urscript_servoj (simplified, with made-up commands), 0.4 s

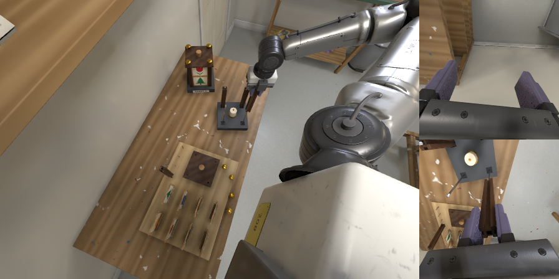R joints 68 111 -96 132 78 -65 -94, 221 -511 316, 0 0 -100, -89 -45 0, 21. L joints 76 101 -103 122 77 -66 23, 279 518 287, 0 0 -100, 0 100 0, 94. Torso joints 617. Base. Head -62 68. Camera 186 -50 860, 17 -33 -93, -89 -46 0
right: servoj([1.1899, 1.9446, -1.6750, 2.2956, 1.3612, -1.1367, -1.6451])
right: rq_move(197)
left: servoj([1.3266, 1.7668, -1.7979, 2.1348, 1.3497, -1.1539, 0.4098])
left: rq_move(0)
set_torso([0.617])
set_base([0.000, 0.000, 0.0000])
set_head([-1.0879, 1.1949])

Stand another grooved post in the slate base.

right: servoj([1.1723, 1.8043, -1.9089, 2.1812, 1.1804, -0.9340, -1.5444])
right: rq_move(255)
left: servoj([1.3259, 1.7656, -1.7993, 2.1337, 1.3489, -1.1519, 0.4102])
set_base([0.000, 0.000, -0.0001])
